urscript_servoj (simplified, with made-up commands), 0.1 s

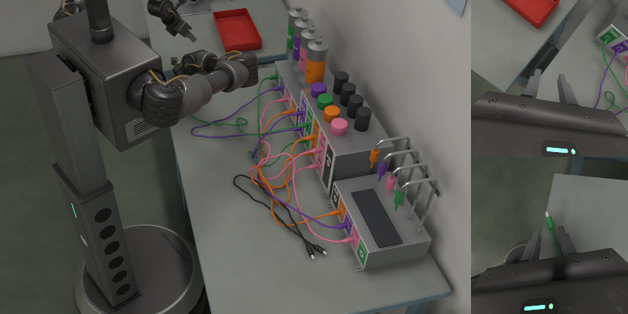R joints 76 -10 -111 90 -36 -19 -88, 378 213 62, 2 57 -82, 100 -4 0, 34. L joints 111 45 -124 128 -59 -34 -14, 537 300 219, 57 0 -82, 0 -100 0, 34. Torso joints 787. Base. Camera -493 -1294 1420, 44 56 -70, 78 -62 -1
right: servoj([1.3223, -0.1734, -1.9288, 1.5754, -0.6322, -0.3304, -1.5287])
right: rq_move(175)
left: servoj([1.9457, 0.7923, -2.1704, 2.2381, -1.0214, -0.5859, -0.2378])
left: rq_move(177)
set_torso([0.787])
set_base([0.000, 0.000, 0.0000])

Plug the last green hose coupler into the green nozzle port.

right: servoj([1.3171, -0.1670, -1.9329, 1.5741, -0.6154, -0.3273, -1.5489])
left: servoj([1.9459, 0.7910, -2.1703, 2.2381, -1.0223, -0.5857, -0.2363])
set_base([0.000, 0.000, 0.0002])
